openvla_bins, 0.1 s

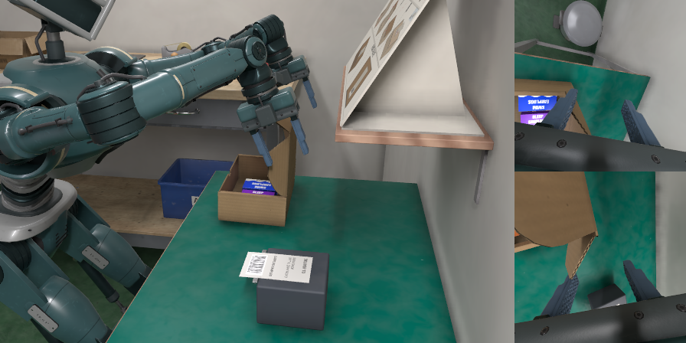R 57 -36 1041, 37 88 30, 92 -30 -27, 66. L 108 -162 1334, 39 86 32, 91 -30 -28, 66. Base. Camera 568, -1 -92 -39

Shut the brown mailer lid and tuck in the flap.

125 127 131 131 126 134 154 124 129 127 126 127 134 152 128 128 128
